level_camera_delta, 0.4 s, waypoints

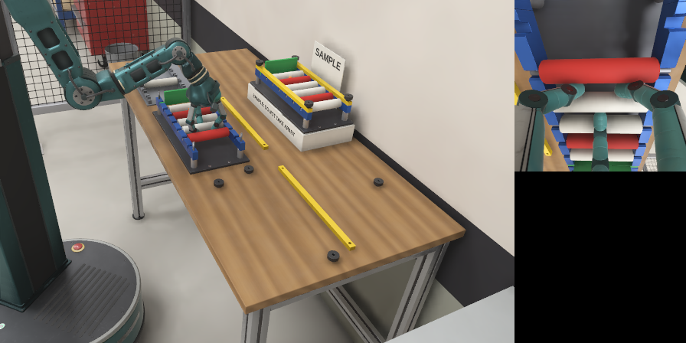R -113 692 1213, -1 100 10, -99 -2 10, 43, tips 0 -31 153, 26 15 152, -25 14 153. Base. Camera 756, 4 57 82, 100 -7 0

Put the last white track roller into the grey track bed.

R488435525501500500503t500500499i501501500m498501499 B500500500
